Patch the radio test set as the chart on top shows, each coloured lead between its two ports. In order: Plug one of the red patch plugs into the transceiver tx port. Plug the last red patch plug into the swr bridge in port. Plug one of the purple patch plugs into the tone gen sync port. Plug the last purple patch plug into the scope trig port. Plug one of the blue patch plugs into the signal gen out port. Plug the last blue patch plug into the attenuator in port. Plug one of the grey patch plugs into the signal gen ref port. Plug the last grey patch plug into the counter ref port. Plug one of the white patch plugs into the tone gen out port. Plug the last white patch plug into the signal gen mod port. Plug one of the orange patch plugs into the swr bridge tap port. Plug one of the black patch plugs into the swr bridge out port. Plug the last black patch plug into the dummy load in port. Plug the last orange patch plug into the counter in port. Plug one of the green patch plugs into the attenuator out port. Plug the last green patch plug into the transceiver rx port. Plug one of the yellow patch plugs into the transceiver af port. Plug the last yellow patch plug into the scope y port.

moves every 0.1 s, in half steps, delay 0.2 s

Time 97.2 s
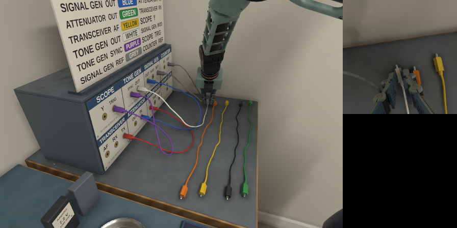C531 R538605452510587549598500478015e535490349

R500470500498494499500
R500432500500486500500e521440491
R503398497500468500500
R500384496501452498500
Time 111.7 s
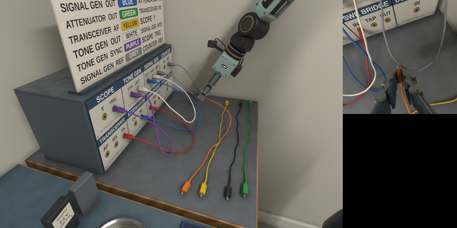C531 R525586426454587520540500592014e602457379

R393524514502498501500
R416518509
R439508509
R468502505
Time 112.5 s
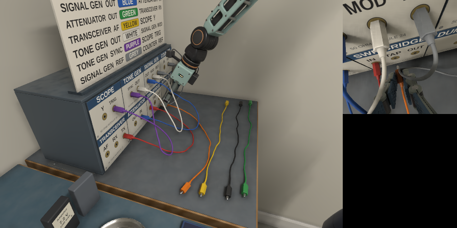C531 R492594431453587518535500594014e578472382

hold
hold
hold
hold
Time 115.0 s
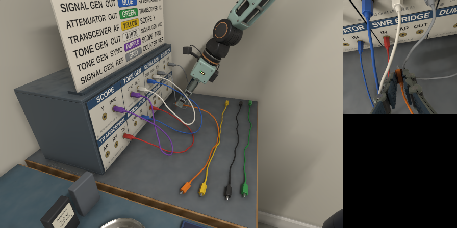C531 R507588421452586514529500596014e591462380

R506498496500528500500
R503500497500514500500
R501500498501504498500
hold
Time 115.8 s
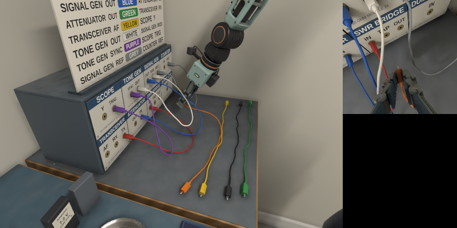C531 R509588419459587529558500581014e577455368

hold
hold
hold
hold
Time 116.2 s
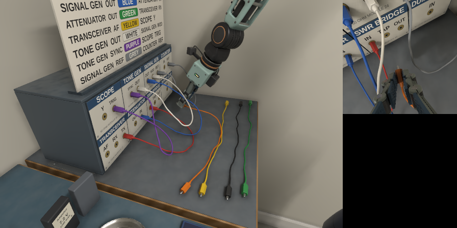C531 R509588419459587529558500581014e577455368

hold
hold
hold
R472498511500496500500
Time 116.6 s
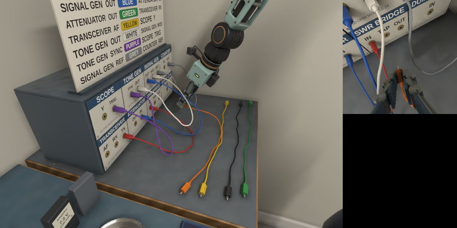C531 R509588419459587529558500581014e577455368

R443498526502490501500
R433508537502476501500
R437518545501462503500
R457522548500468504500
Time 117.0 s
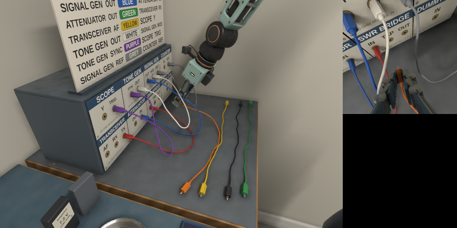C531 R503588422458586528555500583014e575458369

R473524539502480505500
R486514520
hold
R500500500500500500500
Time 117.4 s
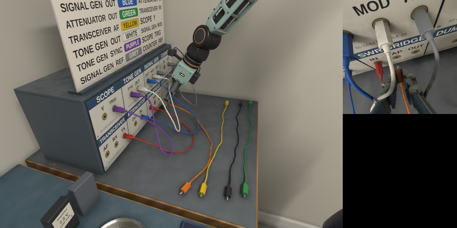C531 R492593431451585519536500593014e578471382

hold
hold
hold
hold
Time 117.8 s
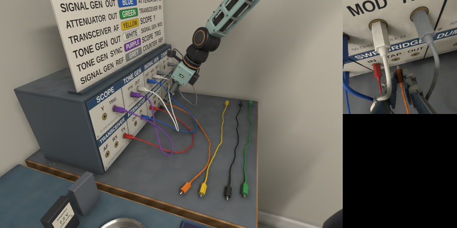C531 R492593431451585519535499594014e579472383

hold
R492498504499500497500
R483496505497498497500
R481498506
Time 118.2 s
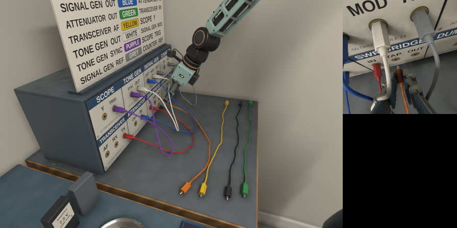C531 R492593431451585519535500594014e579472383

R485500507
R482498508
R478498509
R475498510501502503500
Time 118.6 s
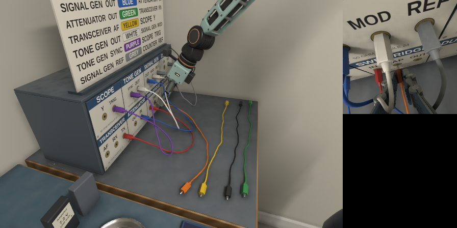C531 R488593433452586517534500594014e576474382

R471496510504502508500
R467496514
R467496514504500508500
R470494512
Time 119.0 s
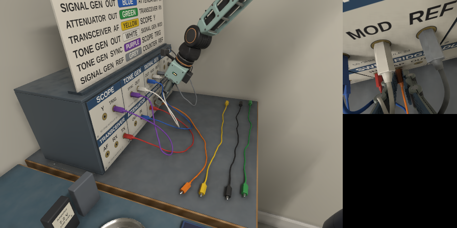C531 R486593433452586517535501594014e574475382

R472496511
R485496505503500503500
R500498500502500501500
R503498499
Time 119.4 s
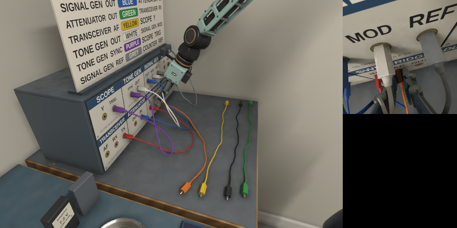C531 R486593433452586517535501594014e574476383

R503498499
hold
hold
R503498499500498500510
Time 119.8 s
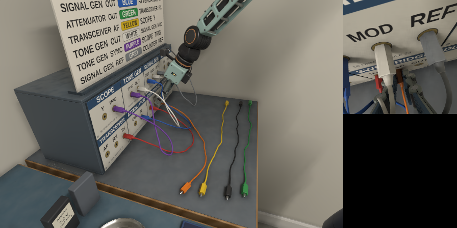C531 R486593433452586518535500594014e574475382

R503498499500498500508
R503498499500500500500
R500500500
R510490495
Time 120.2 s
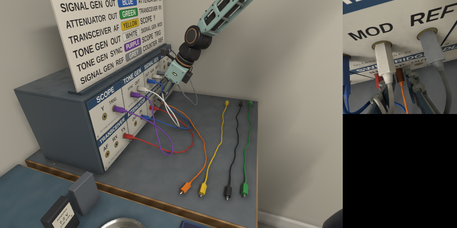C531 R487593433452586517534500594022e575475382

R530470488
R553446479
R572432473498500499500
R580428463498494499500
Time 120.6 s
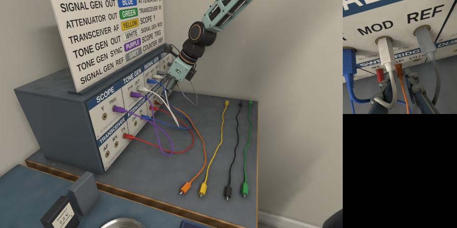C531 R491588431451586518534500594022e577471381

R581432447498484499500
R573442429498476499500
R565452415497470497500
R556460406497466497500
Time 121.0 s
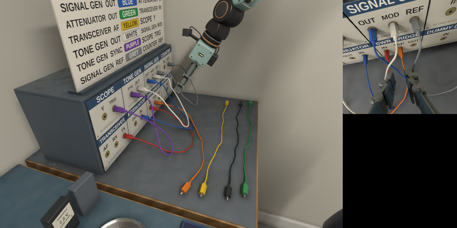C531 R508573422450586514528500596022e594455376

R549468401498462499500
R547472396498460499500
R543474394498460499500
R539476393496460499500e549482467
